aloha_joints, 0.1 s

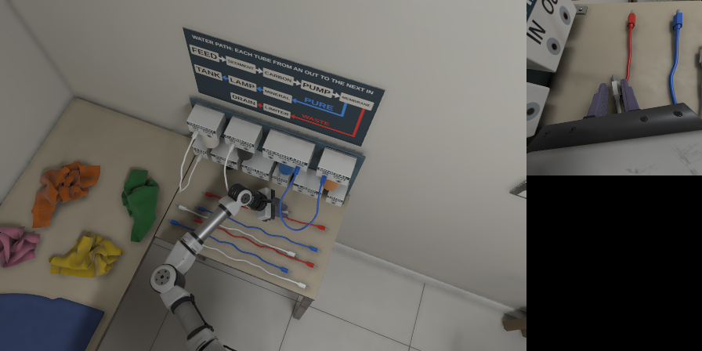R joints -56 77 86 87 69 65 54, 827 -25 21, 15 -68 -72, -97 -22 0, 24. Torso joints 545. Base. Camera 302 -85 1535, 39 10 -91, 24 -97 -1
[-0.986, 1.344, 1.494, 1.520, 1.204, 1.136, 0.944, 0.22, 0.545, 0.000, 0.000, 0.000]

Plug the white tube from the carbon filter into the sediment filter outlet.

[-0.986, 1.344, 1.494, 1.520, 1.203, 1.136, 0.943, 0.00, 0.545, 0.000, 0.000, 0.000]
